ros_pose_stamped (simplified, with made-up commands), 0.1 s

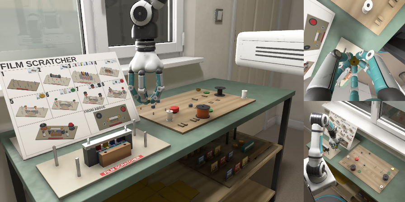R 366 371 897, 0 0 -100, -100 6 0, 21, tips 0 -19 146, 18 -6 146, 11 14 146, -10 14 146, -18 -5 146. Base. Camera -280 626 1103, 88 -37 -29, -39 -92 -2
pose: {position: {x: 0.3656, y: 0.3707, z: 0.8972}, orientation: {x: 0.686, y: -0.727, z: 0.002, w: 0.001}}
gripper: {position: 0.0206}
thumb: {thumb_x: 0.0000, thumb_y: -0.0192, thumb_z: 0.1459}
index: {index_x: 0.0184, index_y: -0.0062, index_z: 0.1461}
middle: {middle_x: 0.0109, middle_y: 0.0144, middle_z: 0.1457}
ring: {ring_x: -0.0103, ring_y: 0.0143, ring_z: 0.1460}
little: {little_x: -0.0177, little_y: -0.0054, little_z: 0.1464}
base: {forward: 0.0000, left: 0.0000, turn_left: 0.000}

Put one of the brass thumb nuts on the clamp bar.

pose: {position: {x: 0.3353, y: 0.4194, z: 0.8971}, orientation: {x: 0.820, y: -0.572, z: -0.002, w: 0.000}}
gripper: {position: 0.0059}
thumb: {thumb_x: 0.0000, thumb_y: -0.0104, thumb_z: 0.1410}
index: {index_x: 0.0042, index_y: -0.0004, index_z: 0.1381}
middle: {middle_x: 0.0035, middle_y: 0.0018, middle_z: 0.1375}
ring: {ring_x: -0.0021, ring_y: 0.0027, ring_z: 0.1383}
little: {little_x: -0.0028, little_y: -0.0007, little_z: 0.1380}
base: {forward: -0.0001, left: -0.0002, turn_left: 0.000}
